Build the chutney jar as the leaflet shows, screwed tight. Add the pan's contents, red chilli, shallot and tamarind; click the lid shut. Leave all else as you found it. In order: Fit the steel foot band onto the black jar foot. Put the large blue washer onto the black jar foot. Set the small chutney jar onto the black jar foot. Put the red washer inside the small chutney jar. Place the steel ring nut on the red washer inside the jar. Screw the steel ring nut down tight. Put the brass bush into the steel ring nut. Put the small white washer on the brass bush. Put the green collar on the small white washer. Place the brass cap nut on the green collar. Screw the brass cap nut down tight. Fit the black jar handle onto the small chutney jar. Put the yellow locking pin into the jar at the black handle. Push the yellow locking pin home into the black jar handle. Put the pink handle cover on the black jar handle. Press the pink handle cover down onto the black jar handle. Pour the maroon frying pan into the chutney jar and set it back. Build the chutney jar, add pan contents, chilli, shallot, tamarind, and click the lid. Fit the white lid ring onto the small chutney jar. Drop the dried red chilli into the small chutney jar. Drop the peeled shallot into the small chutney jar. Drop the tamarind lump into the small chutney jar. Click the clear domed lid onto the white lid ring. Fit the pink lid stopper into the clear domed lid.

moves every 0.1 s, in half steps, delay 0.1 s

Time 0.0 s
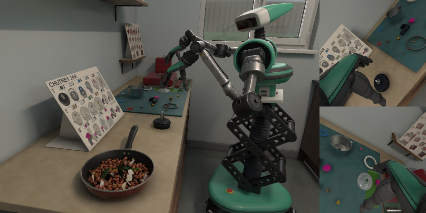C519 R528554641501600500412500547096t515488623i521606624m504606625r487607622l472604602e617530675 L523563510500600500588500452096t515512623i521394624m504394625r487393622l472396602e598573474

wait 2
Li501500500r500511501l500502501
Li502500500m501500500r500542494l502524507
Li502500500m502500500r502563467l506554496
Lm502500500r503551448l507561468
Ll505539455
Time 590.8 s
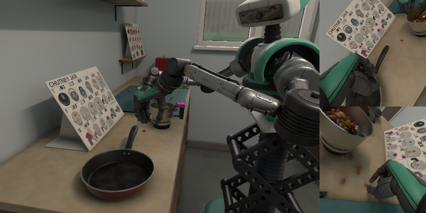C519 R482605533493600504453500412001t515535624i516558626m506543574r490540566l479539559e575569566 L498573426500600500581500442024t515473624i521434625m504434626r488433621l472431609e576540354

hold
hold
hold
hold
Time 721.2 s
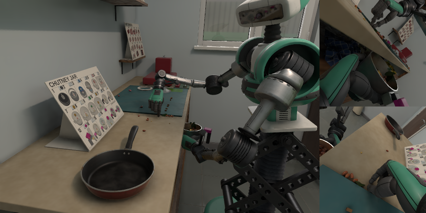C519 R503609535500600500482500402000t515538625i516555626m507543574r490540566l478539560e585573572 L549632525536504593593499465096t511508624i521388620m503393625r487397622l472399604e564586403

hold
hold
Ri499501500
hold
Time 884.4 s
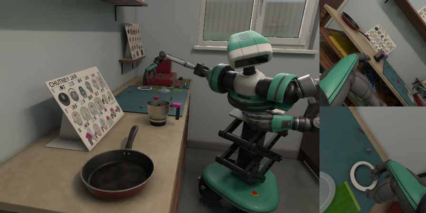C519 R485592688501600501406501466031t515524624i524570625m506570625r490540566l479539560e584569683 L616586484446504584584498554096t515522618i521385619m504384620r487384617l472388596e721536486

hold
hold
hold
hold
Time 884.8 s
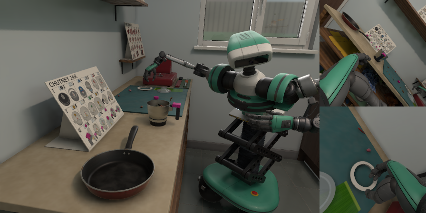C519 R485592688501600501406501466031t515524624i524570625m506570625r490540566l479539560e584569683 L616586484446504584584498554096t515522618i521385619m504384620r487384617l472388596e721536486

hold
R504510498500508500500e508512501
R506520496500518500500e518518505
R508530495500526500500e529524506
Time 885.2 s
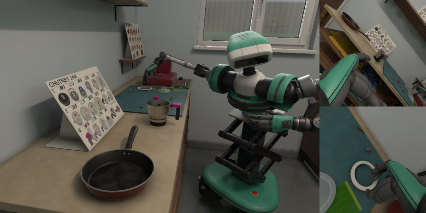C519 R486594688501600501405501470031t515524624i524570625m506570625r490540566l479539560e585570683 L616586484446504584584498554096t515522618i521385619m504384620r487384617l472388596e721536486

R509532493498528502500e529528506
R510532495498524502500e526526504
R508524495500520500500e518518503
R504512498
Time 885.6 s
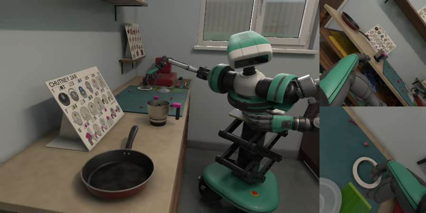C519 R488600687500600500401500488031t515524624i524570625m506570625r490540566l479539560e590576685 L616586484446504584584498554096t515522618i521385619m504384620r487384617l472388596e721536486

R502504498500504500500
R500500500
hold
hold
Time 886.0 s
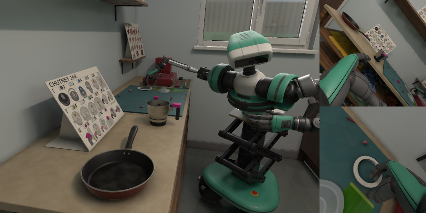C519 R488601687500600500400500491031t515524624i524570625m506570625r490540566l479539560e592577685 L616586484446504584584498554096t515522618i521385619m504384620r487384617l472388596e721536486

hold
hold
hold
hold
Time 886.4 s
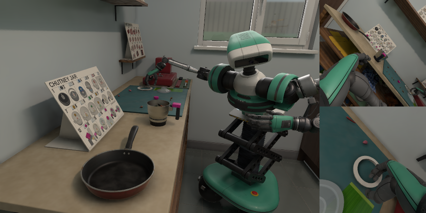C519 R488601687500600500400500491031t515524624i524570625m506570625r490540566l479539560e592577685 L616586484446504584584498554096t515522618i521385619m504384620r487384617l472388596e721536486

R502502496
R502504494e498514498
R501504492e498516498
R501506492e498514498
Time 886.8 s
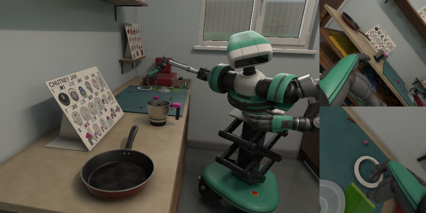C519 R488602686500600500400500491031t515524624i524570625m506570625r490540566l479539560e592578685 L616586484446504584584498554096t515522618i521385619m504384620r487384617l472388596e721536486

R501506492e498514498
R501506492e500514498
R499506492e496512498
R502510496e498514498
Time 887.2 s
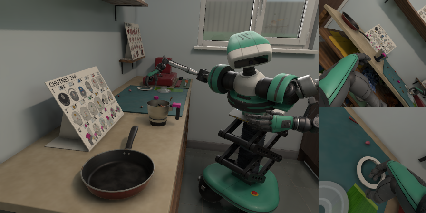C519 R488603684500600500400500491031t515524624i524570625m506570625r490540566l479539560e591581684 L616586484446504584584498554096t515522618i521385619m504384620r487384617l472388596e721536486

R502510498
R500510500
R500508500
hold
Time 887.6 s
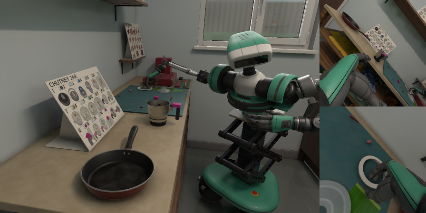C519 R488606683500600500400500491031t515524624i524570625m506570625r490540566l479539560e592583684 L616586484446504584584498554096t515522618i521385619m504384620r487384617l472388596e721536486

R500504500
R500504500
R500504500
R500504500
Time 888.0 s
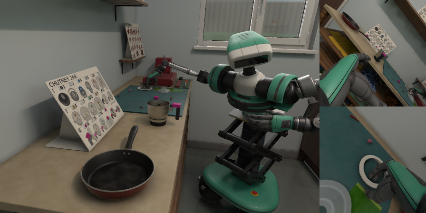C519 R488607683500600500400500491031t515524624i524570625m506570625r490540566l479539560e592583684 L616586484446504584584498554096t515522618i521385619m504384620r487384617l472388596e721536486

R500506500
R500500500
hold
hold
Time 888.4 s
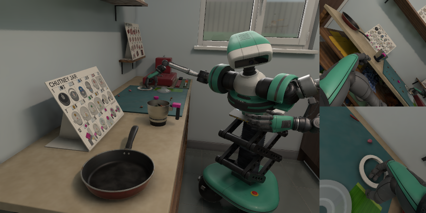C519 R488607683500600500400500491031t515524624i524570625m506570625r490540566l479539560e592583684 L616586484446504584584498554096t515522618i521385619m504384620r487384617l472388596e721536486

hold
hold
hold
hold
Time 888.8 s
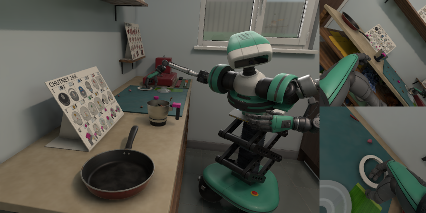C519 R488607683500600500400500491031t515524624i524569625m506570625r490540566l479539560e592583684 L616586484446504584584498554096t515522618i521385619m504384620r487384617l472388596e721536486

Rt500503500i500496500m500496500
Rt500504500i500495500
Ri500495500m500496500
Rt500504500i500495500m500496500
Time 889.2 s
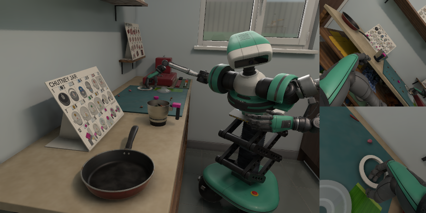C519 R488607683500600500400500491024t515527624i524566625m506567625r490540566l479539560e592583684 L616586484446504584584498554096t515522618i521385619m504384620r487384617l472388596e721536486

Ri500495500m500496500
R500500502t500503500i500495500m500496500
Rt500503500i500494499m500496500
Rt500503500i500494499m500496500
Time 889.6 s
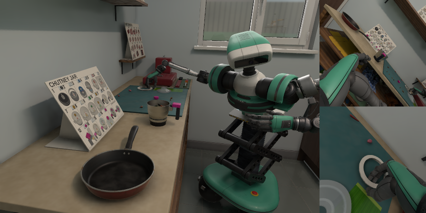C519 R488607684500600500400500491016t515530624i524560626m506562625r490540566l479539560e592583684 L616586484446504584584498554096t515522618i521385619m504384620r487384617l472388596e721536486

Rt500504500i500495500m500496500
Rt500499500i500501500m500496500
Rm500495500
Rt500504499i499498499m500499499
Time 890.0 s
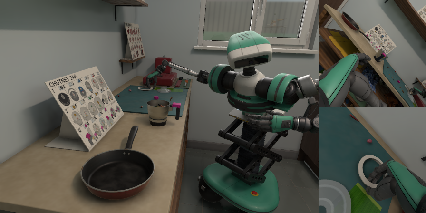C519 R488606684500600500400500491012t515531624i524557625m506558625r490540566l479539560e592583684 L616586484446504584584498554096t515522618i521385619m504384620r487384617l472388596e721536486

Rt500511498i499494499m500498499r500500498l500500498
Rt501516496i499492498m499497498r501500497
Rt501513496l501500497
Rm499494497r500500497
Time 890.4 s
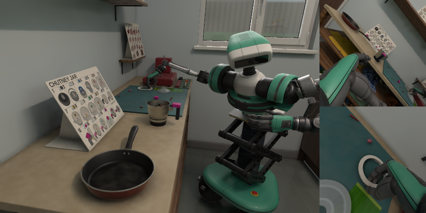C519 R488607684500600500400500491009t515533624i524556625m506558625r490540564l478539558e592583684 L616586484446504584584498554096t515522618i521385619m504384620r487384617l472388596e721536486

Rt501512496i498493497r500500497l501501498
Ri498493498r500500497l501500498
Rt501513496r500500497l500500498
hold
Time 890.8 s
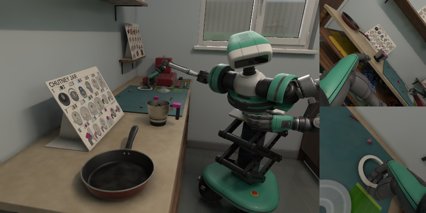C519 R488607684500600500400500491009t515533624i523556625m506557625r490540561l479540555e592583684 L616586484446504584584498554096t515522618i521385619m504384620r487384617l472388596e721536486

Rm500495498r500501497l500500498
hold
Ri499493497l500501498
Rr499501498
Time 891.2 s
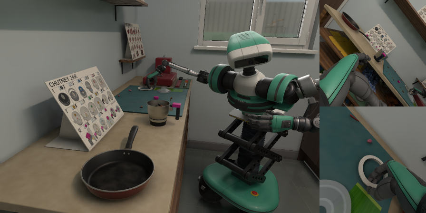C519 R488607684500600500400500491009t515533624i523556626m506557625r491541558l479540553e592583684 L616586484446504584584498554096t515522618i521385619m504384620r487384617l472388596e721536486

Rt501514496i499492497
Rm500494498r499501499l500501499
Rr500502499
Rm500494497
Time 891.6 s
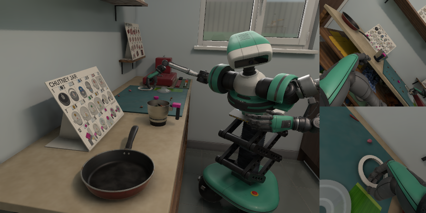C519 R488607684500600500400500491009t515533624i524556625m506557625r490542556l478541552e592583684 L616586484446504584584498554096t515522618i521385619m504384620r487384617l472388596e721536486

hold
hold
hold
hold
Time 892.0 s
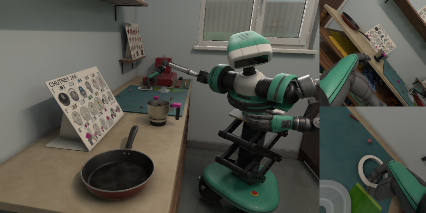C519 R488607684500600500400500491009t515533624i524555625m507557625r490543556l478542551e592583684 L616586484446504584584498554096t515522618i521385619m504384620r487384617l472388596e721536486

hold
hold
hold
hold
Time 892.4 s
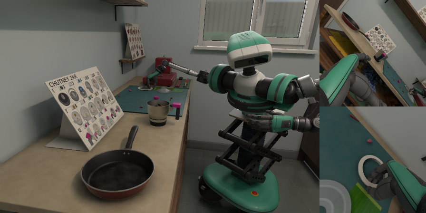C519 R488607684500600500400500491009t515533624i524555625m507557625r490543556l478542551e592583684 L616586484446504584584498554096t515522618i521385619m504384620r487384617l472388596e721536486

hold
hold
hold
hold
